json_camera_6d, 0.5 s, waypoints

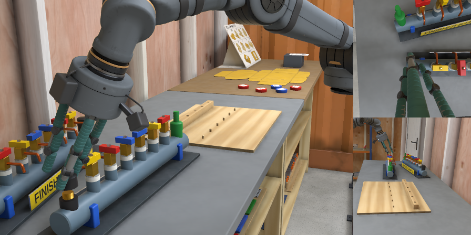R -196 93 700, -43 84 35, -24 -48 85, 38. Base. Camera 397, -2 -96 -27
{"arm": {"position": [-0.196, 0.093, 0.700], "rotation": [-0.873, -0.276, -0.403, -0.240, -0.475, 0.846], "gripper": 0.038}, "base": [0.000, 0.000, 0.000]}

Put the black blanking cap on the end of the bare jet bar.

{"arm": {"position": [-0.196, 0.108, 0.705], "rotation": [-0.872, -0.276, -0.403, -0.240, -0.475, 0.846], "gripper": 0.029}, "base": [0.000, 0.000, 0.000]}
